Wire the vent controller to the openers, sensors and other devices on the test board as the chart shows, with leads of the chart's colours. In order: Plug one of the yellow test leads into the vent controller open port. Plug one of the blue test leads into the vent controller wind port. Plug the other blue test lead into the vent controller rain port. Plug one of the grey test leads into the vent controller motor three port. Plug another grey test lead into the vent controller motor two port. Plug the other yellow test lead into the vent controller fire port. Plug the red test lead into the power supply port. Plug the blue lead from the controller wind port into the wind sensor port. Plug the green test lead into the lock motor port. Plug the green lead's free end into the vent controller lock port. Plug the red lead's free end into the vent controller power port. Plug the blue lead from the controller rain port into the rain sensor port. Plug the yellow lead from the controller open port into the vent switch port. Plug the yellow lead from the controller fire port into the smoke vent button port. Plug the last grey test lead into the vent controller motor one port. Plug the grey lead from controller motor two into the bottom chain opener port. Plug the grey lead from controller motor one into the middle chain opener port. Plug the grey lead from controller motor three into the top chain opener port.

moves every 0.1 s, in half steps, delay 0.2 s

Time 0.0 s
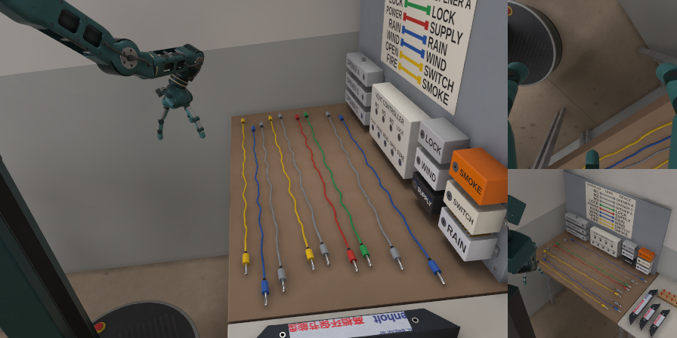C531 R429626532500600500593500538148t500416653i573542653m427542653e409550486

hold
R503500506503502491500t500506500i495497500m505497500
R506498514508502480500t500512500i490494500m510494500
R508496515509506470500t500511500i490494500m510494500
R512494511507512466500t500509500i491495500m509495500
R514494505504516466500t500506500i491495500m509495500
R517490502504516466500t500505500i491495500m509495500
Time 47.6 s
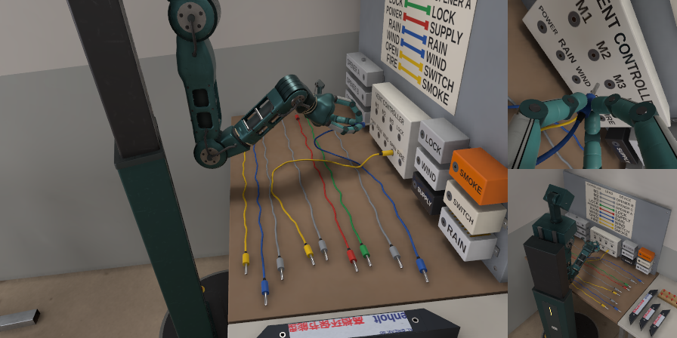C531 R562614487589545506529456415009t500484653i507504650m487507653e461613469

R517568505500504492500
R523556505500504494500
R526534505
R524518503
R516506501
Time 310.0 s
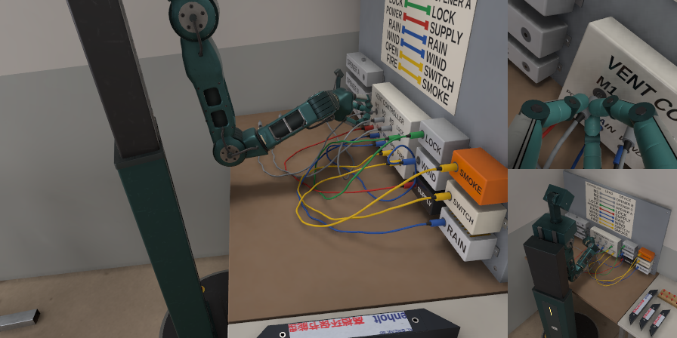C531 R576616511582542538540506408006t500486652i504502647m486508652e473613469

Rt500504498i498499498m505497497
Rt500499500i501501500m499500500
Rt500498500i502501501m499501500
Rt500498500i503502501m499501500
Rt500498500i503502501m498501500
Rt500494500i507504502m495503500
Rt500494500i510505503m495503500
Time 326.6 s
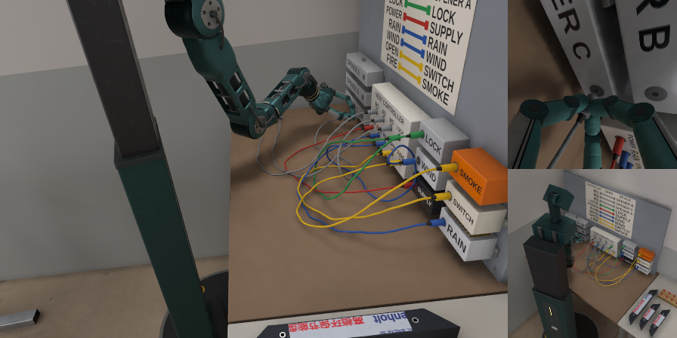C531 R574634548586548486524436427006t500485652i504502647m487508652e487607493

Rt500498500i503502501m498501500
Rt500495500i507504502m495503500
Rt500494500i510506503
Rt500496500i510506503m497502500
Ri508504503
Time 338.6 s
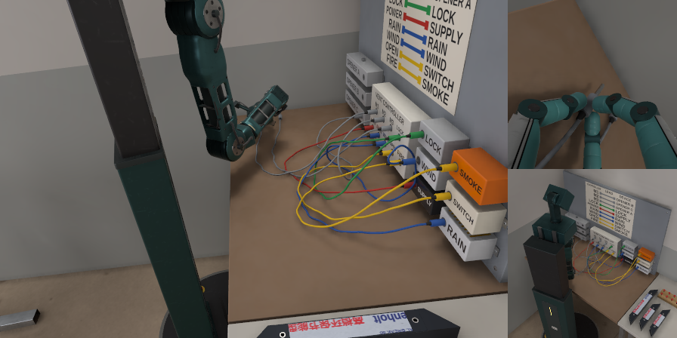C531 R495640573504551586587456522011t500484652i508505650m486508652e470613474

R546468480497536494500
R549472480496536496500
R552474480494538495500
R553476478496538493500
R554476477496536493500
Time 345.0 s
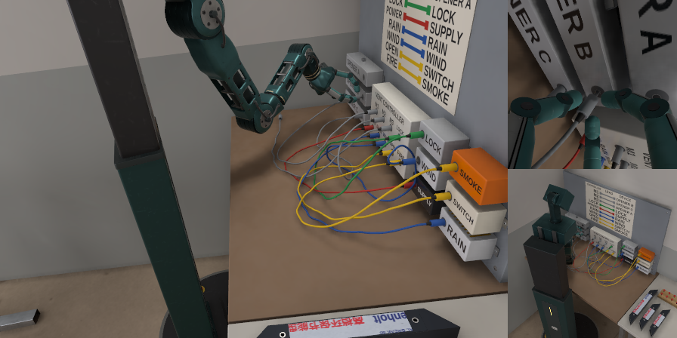C531 R574617548586551491530437428027t500478652i518510652m481511653e490605496

R493510496500492473500
R494510497502492474500i501500501
R496508499502494480500
hold
hold
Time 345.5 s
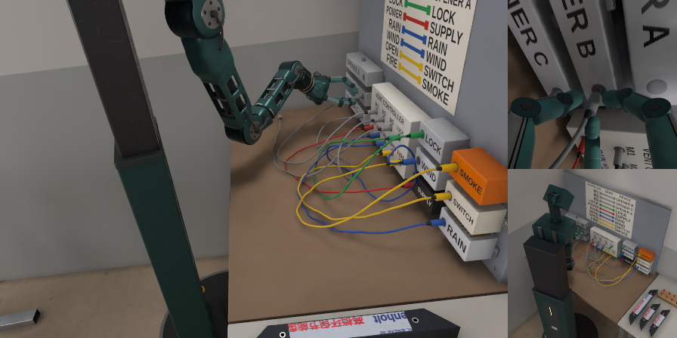C531 R573619547595531496519432429027t500478652i519511652m481511653e482610488

Rt500501500i499499500m501499500
Rt500505500i495497500m505497500
hold
Rt500505500i495497500m505497500
Rt500505500i495497500m505497500
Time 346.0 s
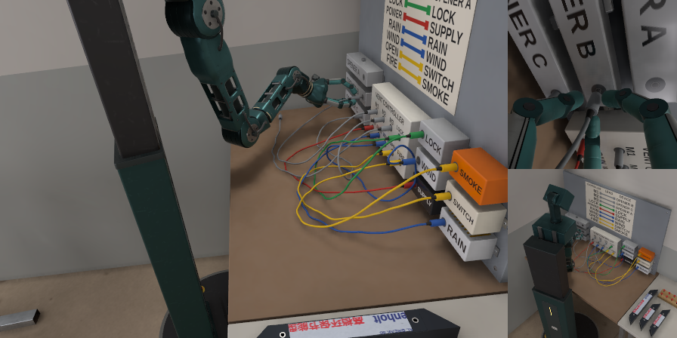C531 R573619547596527498517431429022t500481653i517510653m483510653e481610487

Rt500505500i495497500m505497500
Rt500505500i494497499m501499499
Rt500505498i493496496m508496496
R501500499t500513493i483490489m518490489
Rt500515491i480489486m521488486
Ri481489487
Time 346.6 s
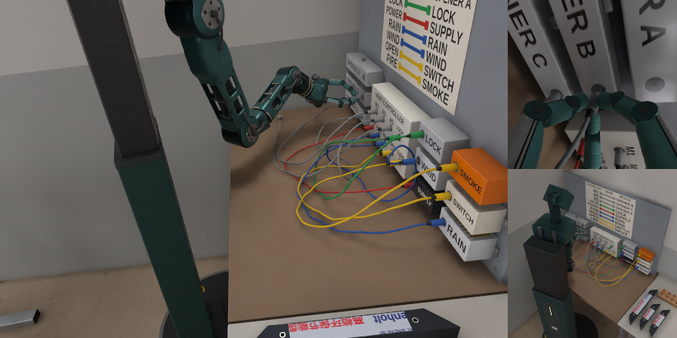C531 R572619547596527497517431429012t500486653i512507654m487508653e481610487

R506500500m520489487
R513502501
R520500499t500515491i481489487
R525500499t500517490i479488485m523487484
R530502500t500519489i476487483m525485482
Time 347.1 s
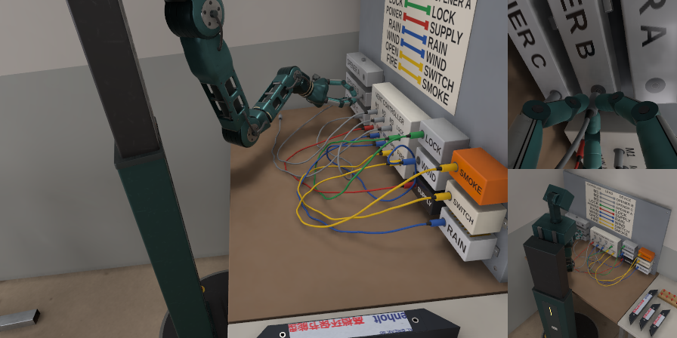C531 R573619547596527498517431429009t500487652i511506652m488507652e481610487

R535502500t500520489i476486483m526485482
R533502500
hold
R514502500i475486482m526485481
R506502500
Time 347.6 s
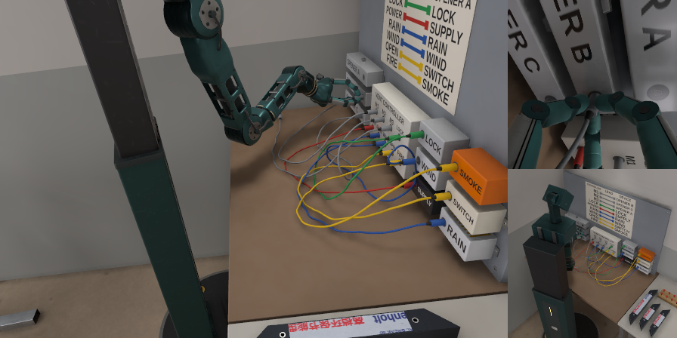C531 R576619547596527498518432429009t500487652i510506651m489507652e483609488

R501502499
hold
hold
Rt500514492i482489488m519489488
Rt500504498i494497497m506497497
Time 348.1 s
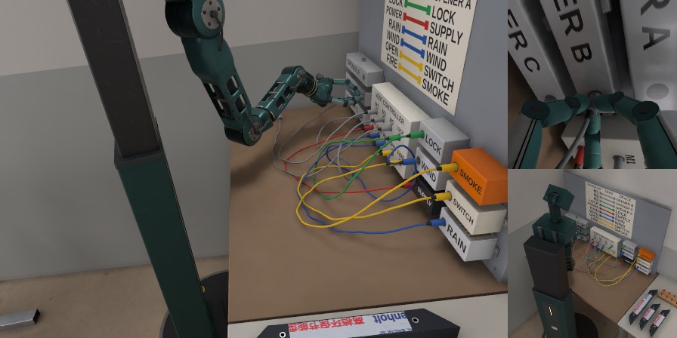C531 R576619547596527498517432429009t500487652i511506651m489506652e483610488

Rt500499500i501500500m499500500
Rt500499500
Rt500498500i501501500m499501500
Rt500498500i501501500m498501500
Rt500494500i505503500m494503500
Ri506504500
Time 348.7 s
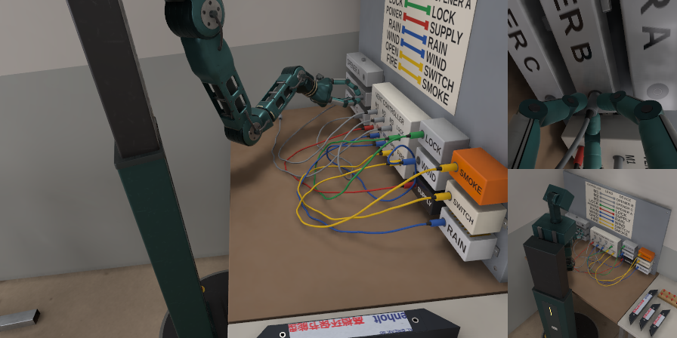C531 R576619547596527498517431429014t500484652i513507652m487508652e483610488

Ri506504500
Ri503502500
R499498501
R496496502
R490492502
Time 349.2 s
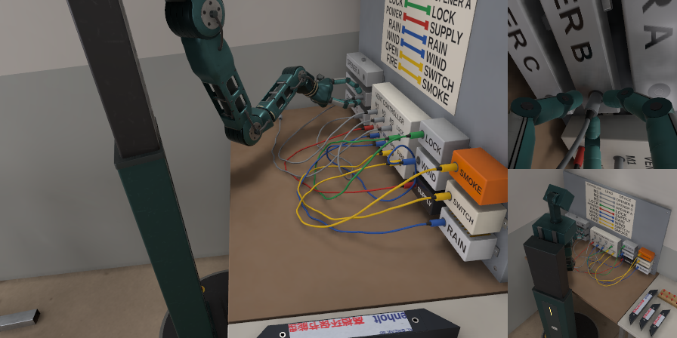C531 R577619547596527497517431429027t500479652i519511652m481511652e483610488

R477484504
R468474508501498499500
R455468519503492497500
R447472527504486496500
R439486539500476500500
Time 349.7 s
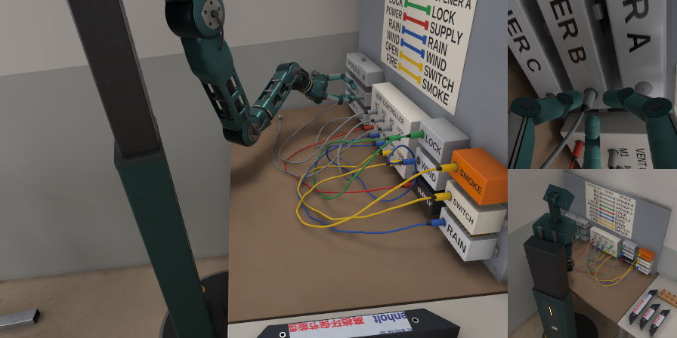C531 R571615549596526499518432429027t500479652i519511652m481511652e481610488

R438500543496468504500
R442510542492464509500
R449516537490464510500
R453520533488464510500
R457524531488464510500
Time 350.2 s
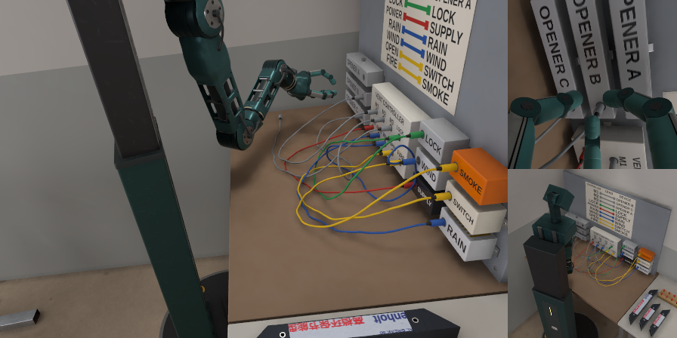C531 R556613559593530522537431438027t500478652i519511652m481511652e477611485

R463524528488466510500
R465526525490466510500
R467526521490464510500
R467528518490464510500
R467526518492464512500
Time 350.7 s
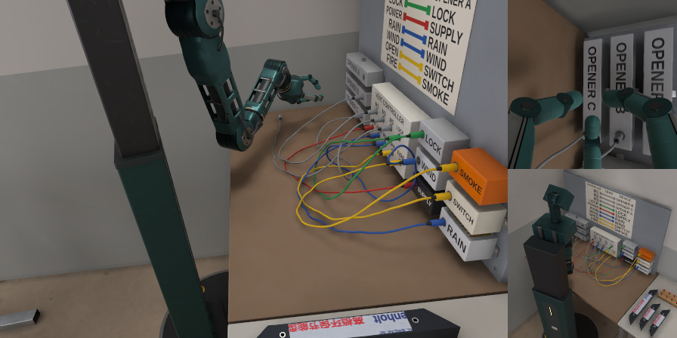C531 R545620567579541546559430460027t500478652i519511652m481511652e476611484

R467524518495464512500
R467522515496462513500
R466522512498462511500
R466520510499464513500
R465516508502464513500
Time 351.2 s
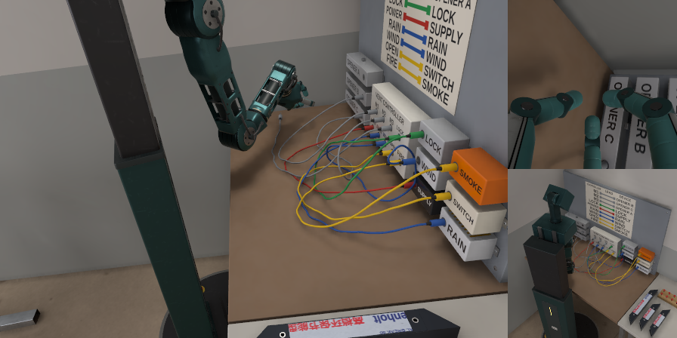C531 R535627572555551566575435487027t500478652i519511652m481511652e478611484

R463514507503464514500
R465512505505464513500
R463510504506466514500
R462510500508466515500
R460508499510466515500
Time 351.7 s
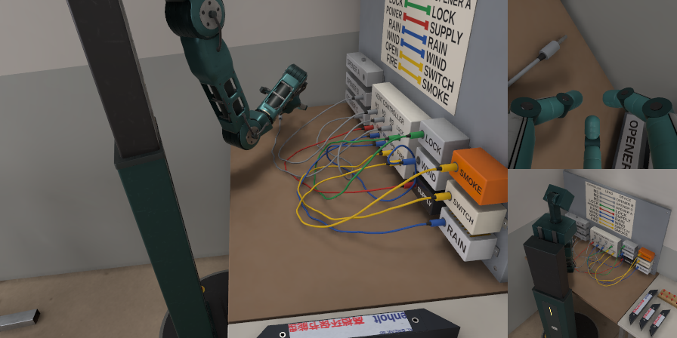C531 R525631575525553581582444511027t500478652i519511652m481511652e481611485

R463508496510470515500
R471518492505480515500
R481526491498490514500
R491518495497496509500
hold
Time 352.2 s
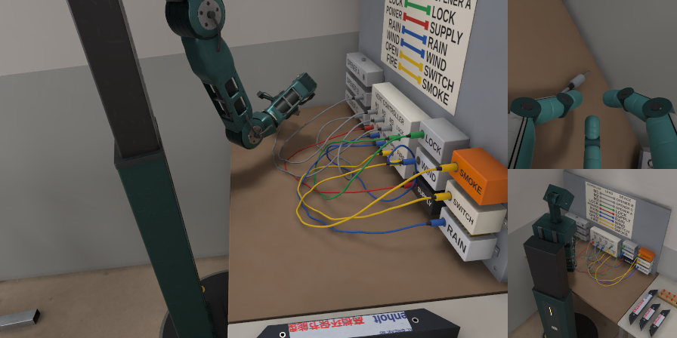C531 R515634574498549587584454528027t500478652i519511652m481511652e483610485

hold
R492514529499502499500i499499500
R486528558t500503499i497498499m504498498
R487534564t500501500i499500500m501500500
R495532550500502500500t500502499i498499499m503498499
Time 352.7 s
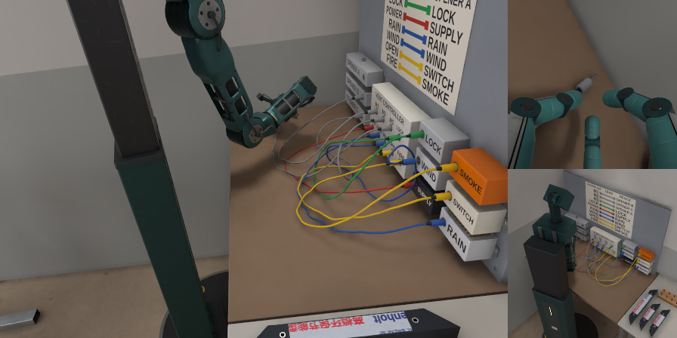C531 R513638577496550586585456529027t500479652i519511652m481511652e484610486

R498528531t500499501i501500501m499501501
R501520517
R500516506
R500510503
hold
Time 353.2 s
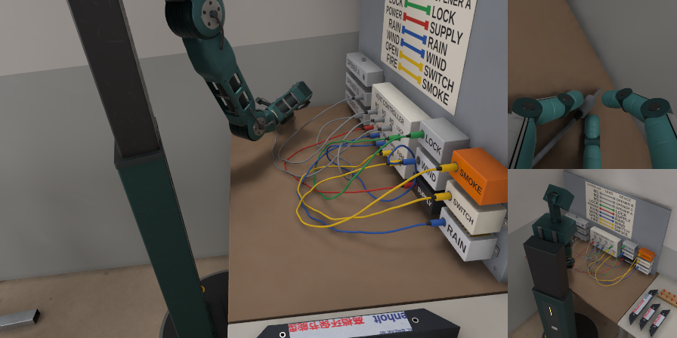C531 R512645587497550586586457528025t500479652i518511652m483510652e486608492

R500504500t500499500
Rt500502500i498499500m502499500
Rt500504500i496498500m504498500
R500504500i496497500
Rt500504500i496497500m504498500
Rt500499500i495497500m499500500
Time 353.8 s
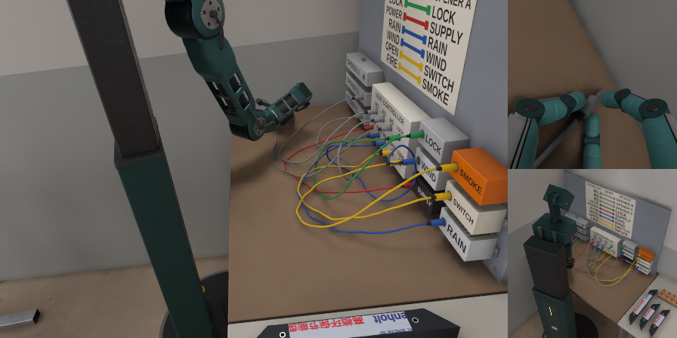C531 R512646587497550587585456528019t500483652i516509653m485509652e486608492

Rt500502499i497498498m504498498
Rt500504498i495497497m506496497
Ri497498497
Rt500505498i497498498
Ri499500500
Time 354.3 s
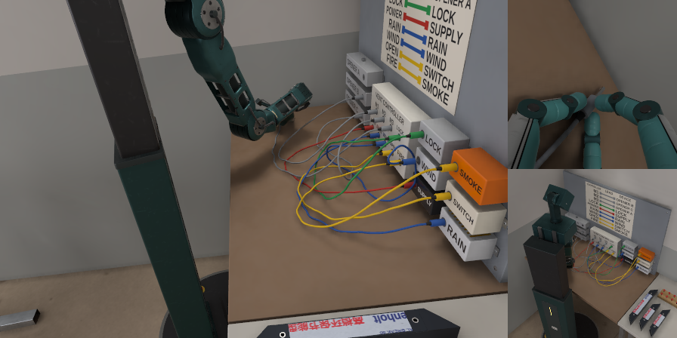C531 R512646587497550587585456528012t500484652i510506650m486508652e486608492

Rt500503499i502501501m503498499
R500500500
R501490499
R503480497
R510466493500510500500
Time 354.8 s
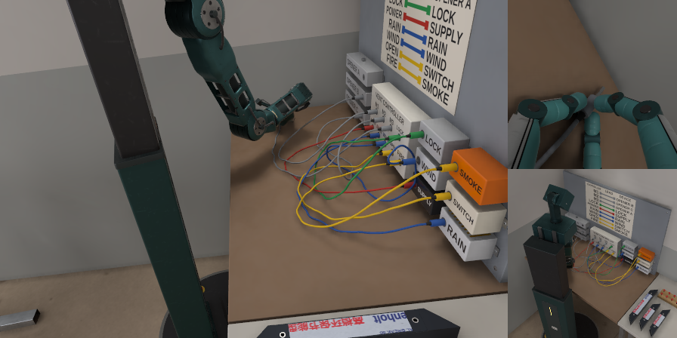C531 R512646587497550586586456528013t500484652i510506650m486508652e486608492

R515456487500522500500
R519450477500530500500
R524446471500534500500
R530448468500538500500
R536452468503538500500
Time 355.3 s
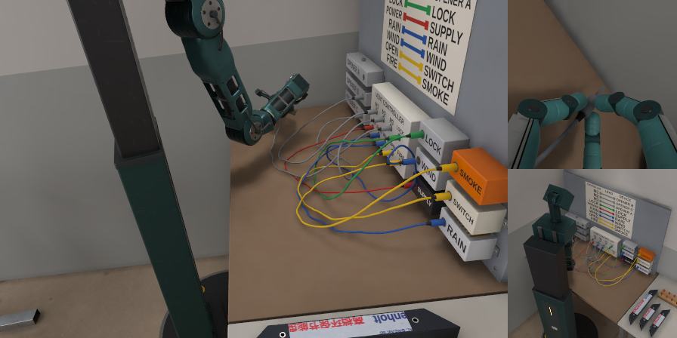C531 R516636583511551585589457514013t500484652i510506650m486508653e483609488

R537454466503538500500
R538456465500538500500
R540458463500538500500
R541460462500538500500
R544460462501538499500
